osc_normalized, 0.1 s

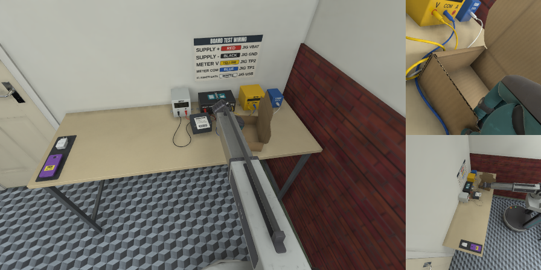R 850 -22 46, -1 0 -100, 29 -96 0, 0, tips 16 41 122, 20 55 121, 5 50 123, -12 46 119, -28 50 106. Base. Head 0 46. Camera 35 171 849, 69 0 -72, 0 -100 0

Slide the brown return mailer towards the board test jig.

[0.006, 0.003, 0.000, 0.000, 0.000, 0.000, 0.99, -0.008, 0.000, 0.006, 0.000, 0.000, 0.000, 0.000, 0.000, 0.000, 0.000, 0.000, 0.000, 0.000, 0.000, 0.000, 0.000, 0.000, 0.000, 0.000, 0.000]
